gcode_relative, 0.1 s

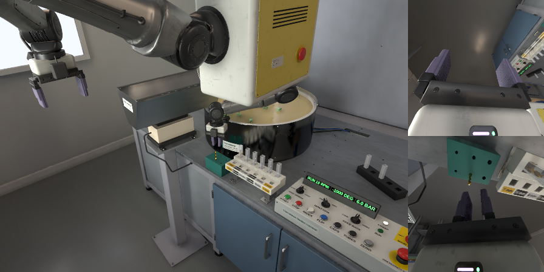R 369 -201 184, -1 0 -100, -93 -37 1, 21. L 314 438 634, 0 0 -100, 0 -100 0, 94. Base. Camera -438 622 858, 65 -59 -48, -69 -72 -6

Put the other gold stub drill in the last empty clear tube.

T1 G91 G1 X2.4 Y0.4 Z-5.1 A-0.1 B0.0 C-0.7 S20.6
